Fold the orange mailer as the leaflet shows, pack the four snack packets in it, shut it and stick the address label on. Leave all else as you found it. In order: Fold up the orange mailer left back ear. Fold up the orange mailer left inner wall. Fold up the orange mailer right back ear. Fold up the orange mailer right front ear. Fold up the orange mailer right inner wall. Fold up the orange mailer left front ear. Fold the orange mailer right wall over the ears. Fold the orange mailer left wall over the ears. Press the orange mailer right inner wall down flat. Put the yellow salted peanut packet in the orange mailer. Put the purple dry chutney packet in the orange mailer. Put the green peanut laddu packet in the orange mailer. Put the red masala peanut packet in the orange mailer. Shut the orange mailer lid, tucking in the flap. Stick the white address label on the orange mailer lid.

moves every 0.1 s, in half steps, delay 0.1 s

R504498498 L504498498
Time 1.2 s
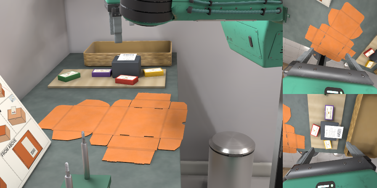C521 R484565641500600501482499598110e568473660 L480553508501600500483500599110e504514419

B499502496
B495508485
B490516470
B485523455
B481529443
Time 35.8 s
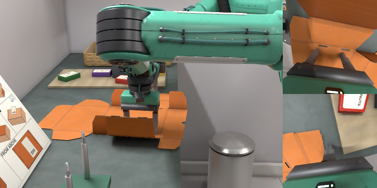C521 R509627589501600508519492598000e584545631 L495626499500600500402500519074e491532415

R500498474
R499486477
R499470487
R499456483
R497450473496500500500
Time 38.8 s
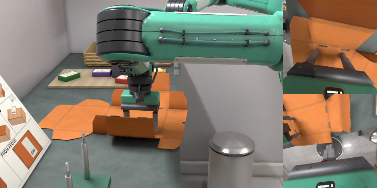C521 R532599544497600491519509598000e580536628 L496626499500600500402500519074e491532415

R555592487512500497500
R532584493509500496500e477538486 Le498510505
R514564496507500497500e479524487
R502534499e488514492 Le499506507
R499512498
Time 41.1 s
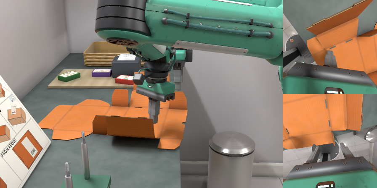C521 R526603539500600500519500598070e568535620 L506614491492599493433499574000e493521411

R425512488 L540492450492570506500e508482473
R430526489 L526500443489570505500e508486464
R435540491 L512508441489570505500e511490459
R443554494 L501518441492566506500e512498451
R452560494 L494528446492556506500e508510453
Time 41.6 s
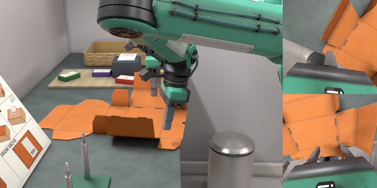C521 R506608536501600500519500598070e559538611 L514614477482598493491505599000e495516404

R466568497 L494542461494534502500e502546458
R480572498 L498550475e497562473
R491562499 L499548487e494550492
R497544499 L503540497e493534503
R503522501 L504522500
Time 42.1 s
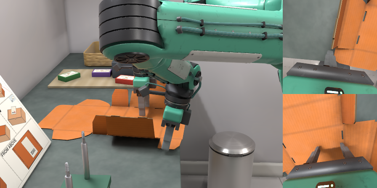C521 R497626535501600500519500598070e554548606 L512625468478598495518509598000e495527395

hold
hold
L502504510
L505500517
L505488522
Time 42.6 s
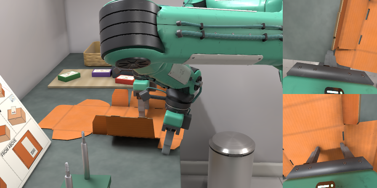C521 R497627535500600501519499598070e554548606 L512626468478597495518509598000e495527395

L503472516
L501456517503500501500
L502450525506500499500
L505450537509502501500
L506456550511502500500
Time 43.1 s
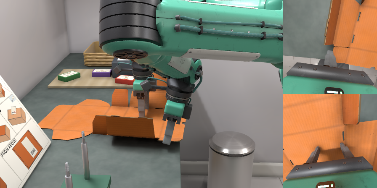C521 R497627536500600501519499598070e554548606 L513618472479598496518508598000e496522398

L509468561513502499500
L510484570514502498500e490498539
L512506569514502498500e487512540
L511522563516502497500e487526536
L510538550514504496500
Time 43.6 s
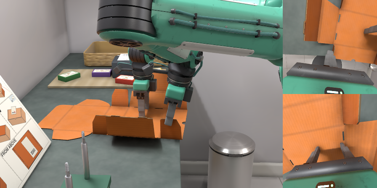C521 R497627536500600501519500598070e554548606 L516614488480598507520497598000e493523407

L508546538510502498500
L506548524506502499500
L503542512
L502530504
L501510502
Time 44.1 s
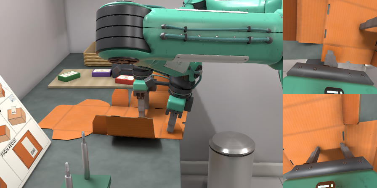C521 R497627536500600501519500598070e554548606 L517625495481597514522490597000e492532412

L490466502497500493500
L476422506494500485500
L453398507492498482500
L435408506492498482500
L410434508494500481500
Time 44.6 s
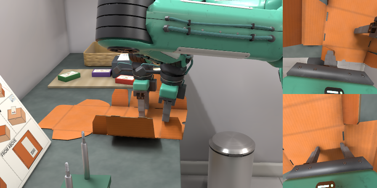C521 R497627536500600501519500598070e554548606 L511610497491599510520492598000e494521407

L399460508495500483500
L432482505495500489500
hold
hold
hold
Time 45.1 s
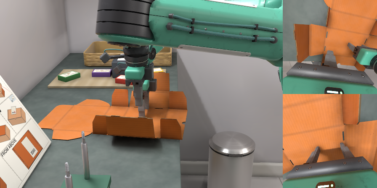C521 R497627536500600501519500598070e554548606 L495602498502600506520493598000e494521405

L500500500
R505506502498500501460 L500502500500496500540
R513468501498500501460 L500510500500470500540e499496509
R529426501497500499460 L503518501497444499540
R557406502500500500460 L504522500497430499540
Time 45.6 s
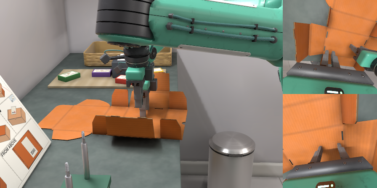C521 R498625536500600500519500598041e554547607 L495603498501600506511493599021e494521406

R584418503500500500500 L506524499497428499535
R602438504e540464542 L504524500497428499500e496504517
R607450506e544470542 L503524501497428499500e496502517
R613470515e549482544 L503524501497428499500e496504517
R611494520e551496543 L504524498497428499500
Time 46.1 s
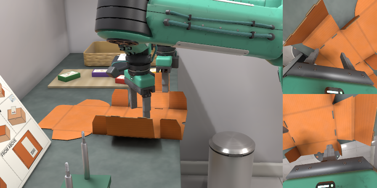C521 R522605536499600500519500598000e567536619 L495610499499600503444497582075e493521410

R599532523 L502524499497428499500
R580562520 L503524501497428499500
R549572514 L504528500497428499500
R521558504 L502524499497432499500
R506534499 L501524497497456499500
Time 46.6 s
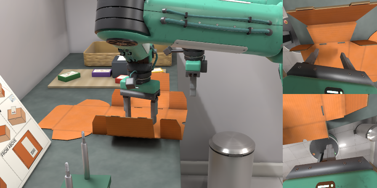C521 R541616541499600500519500598000e575543625 L495617499500600500405500531075e492524414

L503524497
R502500499500498500500 L504524498
L504526500
L503532501
L502538499
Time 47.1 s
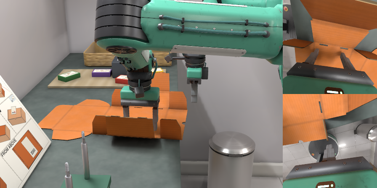C521 R541619541500600500518500598000e575544625 L496624499500600499402500519075e491528416

L501526497
hold
L501520497500500500500
hold
R496496500
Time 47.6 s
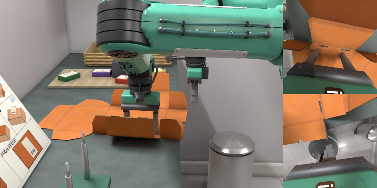C521 R542619541500600500518500598000e575544625 L496626499500600500402500519074e491529416

R475490502500502500500
R452482505502504499500
R449472507
R455466506
R454468509
